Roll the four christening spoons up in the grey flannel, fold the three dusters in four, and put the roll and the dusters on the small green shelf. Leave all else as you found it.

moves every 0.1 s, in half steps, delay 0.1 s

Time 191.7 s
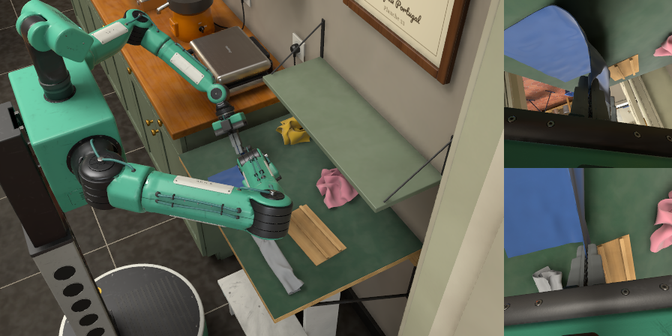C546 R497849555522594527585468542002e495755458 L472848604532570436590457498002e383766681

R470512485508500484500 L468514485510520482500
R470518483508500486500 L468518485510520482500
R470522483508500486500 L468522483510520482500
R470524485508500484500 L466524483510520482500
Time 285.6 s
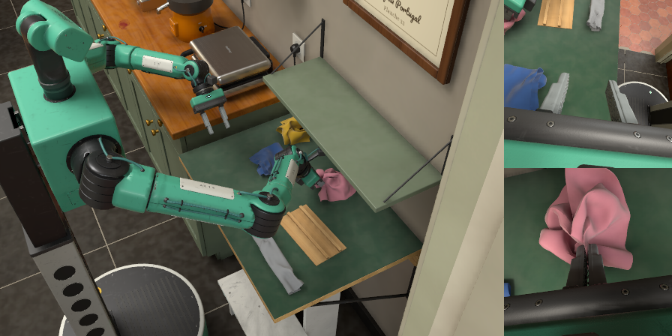C546 R541861577552582526545500410003e491782481 L457821604535564432411500455050e354792680

R464452493498496502500
R460450493496490504500
R456448491496488506500
R448444491498488506500e510464478
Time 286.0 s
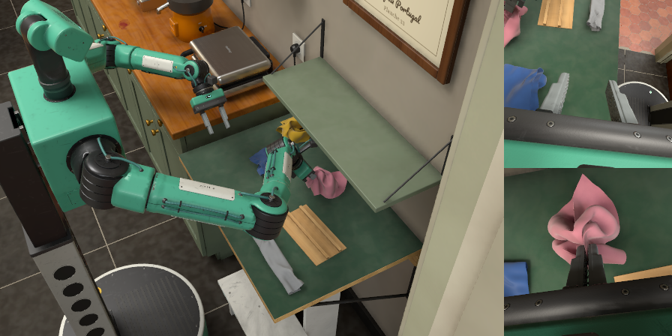C546 R533851576549583527549499413003e493777475 L457821604535564432411500455050e354792680

R446442489498488506500
R444442487496488506500
R446442485496486506500 L498498498498500498500
R450440485494486506500
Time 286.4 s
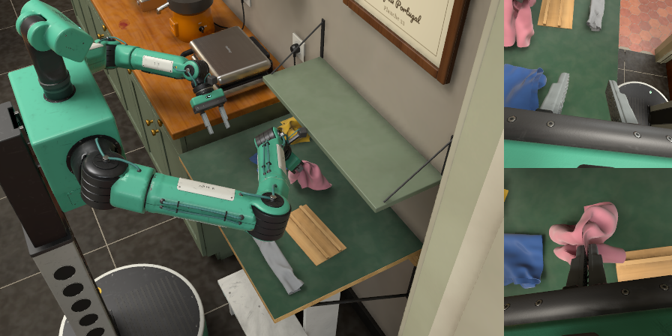C546 R521838574543586529557500418003e495769469 L457821604535564432411500455050e354792680

R452440483492484508500 L498498498494500498500
R452438483492480510500e506454486 L500498496488500496500
R452438483490480510500 L502498494486500494500
R452438481490480510500 L504496492486500492500
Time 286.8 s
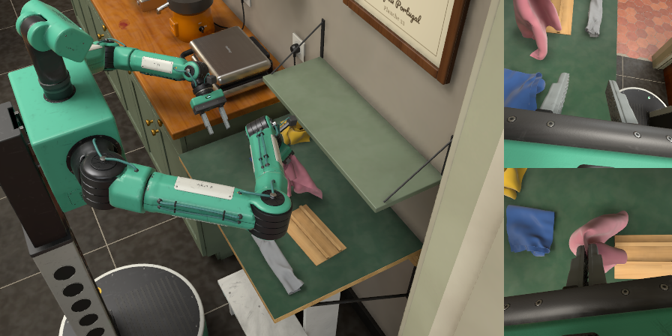C546 R511825571534589530567499426003e496761464 L457821603536559428411500455050e352793679

R452436481490480510500 L504496490486500492500
R452436481490480510500 L504494488488500494500
R456438483490480510500 L504494490488498494500
R460442483490480510500 L504494490486498494500
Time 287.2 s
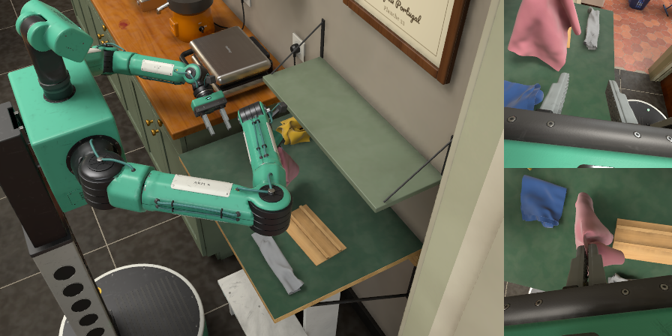C546 R501812567523593527577499437003e496753461 L459820602539549422411500455050e350797677

R464444483490480508500 L504496488486500494500
R466446483490480508500e502464498 L506496486486500492503
R468448483492480508500 L508496482486500492500
R468448483492480506500 L510496478484500492500
